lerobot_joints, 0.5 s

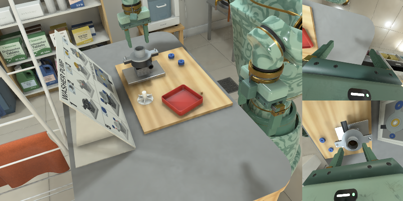R joints 130 29 -108 85 -100 108 -73, 554 -153 164, -1 0 -100, 100 2 -1, 57. L joints 154 77 -120 122 154 -127 89, 392 365 169, 0 0 -100, 0 100 0, 110. Torso joints 229. Base. Camera 736 750 658, -16 -74 -66, -94 31 -11
{"right_j1.pos": 130.0, "right_j2.pos": 28.5, "right_j3.pos": -107.6, "right_j4.pos": 85.3, "right_j5.pos": -100.0, "right_j6.pos": 107.7, "right_j7.pos": -73.1, "right_grip.pos": 52, "left_j1.pos": 153.8, "left_j2.pos": 77.0, "left_j3.pos": -119.8, "left_j4.pos": 122.1, "left_j5.pos": 154.4, "left_j6.pos": -126.6, "left_j7.pos": 89.0, "left_grip.pos": 100, "t1.pos": 229.1, "forward.pos": 0.0, "left.pos": 0.0, "turn_left.pos": 0.0}

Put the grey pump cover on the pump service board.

{"right_j1.pos": 129.0, "right_j2.pos": 28.9, "right_j3.pos": -107.4, "right_j4.pos": 85.9, "right_j5.pos": -100.5, "right_j6.pos": 106.4, "right_j7.pos": -71.7, "right_grip.pos": 52, "left_j1.pos": 153.7, "left_j2.pos": 77.1, "left_j3.pos": -119.8, "left_j4.pos": 122.0, "left_j5.pos": 154.4, "left_j6.pos": -126.6, "left_j7.pos": 89.0, "left_grip.pos": 100, "t1.pos": 229.1, "forward.pos": 0.0, "left.pos": 0.1, "turn_left.pos": 0.0}
